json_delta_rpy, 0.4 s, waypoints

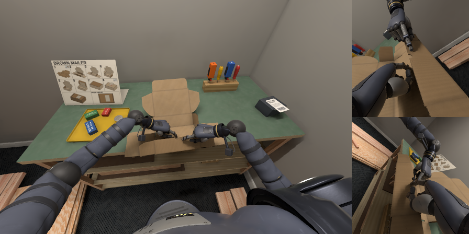R 417 -197 913, 23 17 -96, 38 89 25, 0, tips 33 78 94, 30 115 119, 6 40 64, -10 38 58, -22 37 54. L 494 -45 884, 0 -11 -99, 4 99 -11, 0, tips 33 -78 94, 29 -108 122, 6 -40 64, -10 -38 59, -22 -38 55. Base. Head -13 49. Camera 123 -18 1476, 64 -15 -75, -23 -97 0

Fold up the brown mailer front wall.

{"right": {"position": {"x": -35.1, "y": 5.0, "z": 12.1}, "rotation": {"roll": 2.2, "pitch": -20.4, "yaw": 0.0}, "thumb": {"thumb_x": 0.3, "thumb_y": -0.2, "thumb_z": 0.5}, "index": {"index_x": -5.4, "index_y": -5.6, "index_z": 2.0}, "middle": {"middle_x": 0.0, "middle_y": 0.0, "middle_z": -0.1}, "ring": {"ring_x": -0.2, "ring_y": 0.1, "ring_z": -0.2}, "little": {"little_x": 0.2, "little_y": 0.0, "little_z": 0.0}}, "left": {"position": {"x": -3.0, "y": 4.3, "z": -14.8}, "rotation": {"roll": 3.1, "pitch": 0.1, "yaw": -1.2}, "thumb": {"thumb_x": 0.1, "thumb_y": -0.1, "thumb_z": -0.2}, "index": {"index_x": 2.5, "index_y": 15.5, "index_z": 3.9}, "middle": {"middle_x": 0.0, "middle_y": 0.0, "middle_z": -0.1}, "ring": {"ring_x": 0.3, "ring_y": -0.5, "ring_z": 0.2}, "little": {"little_x": 0.2, "little_y": -0.1, "little_z": -0.1}}, "base": {"forward": 0.1, "left": 0.0, "turn_left": 0.0}, "head": {"pan": 0.1, "tilt": 0.0}}
